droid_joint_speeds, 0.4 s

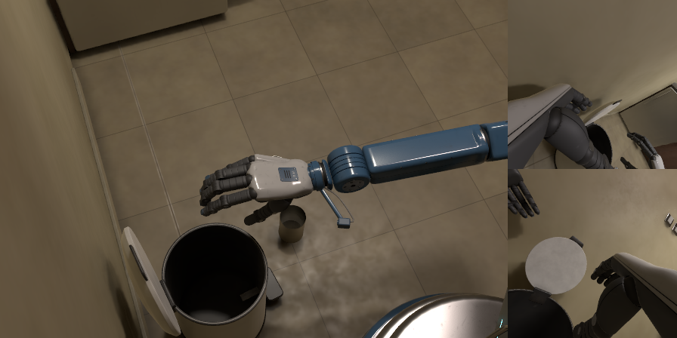R joints 4 35 -34 103 32 -2 1, 684 -98 478, 58 44 -69, 57 38 73, 112, tips 21 -1 176, 30 133 178, 6 133 178, -18 134 173, -39 133 153. L joints -22 18 13 132 54 -54 60, 549 233 624, 34 -88 -32, -86 -43 27, 136, tips 21 15 175, 30 -148 177, 6 -149 178, -18 -150 173, -40 -147 146. Torso joints 113. Camera 395 388 1734, 20 -43 -88, -90 -43 0

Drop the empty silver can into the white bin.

[-0.19, 0.07, 0.11, -0.14, -0.03, -0.02, 0.01, 0.17, 0.000, 0.000, 0.000, 0.000, 0.000, 0.000, 0.000, 0.000, 0.000, 0.000, 0.000, 0.000, 0.000, 0.000, 0.000, 0.00, 0.00, 0.00, 0.00, 0.00, 0.00, 0.00, 0.00, 0.000, 0.000, 0.000, 0.000, 0.000, 0.000, 0.000, 0.000, 0.000, 0.000, 0.000, 0.000, 0.000, 0.000, 0.000, 0.000]
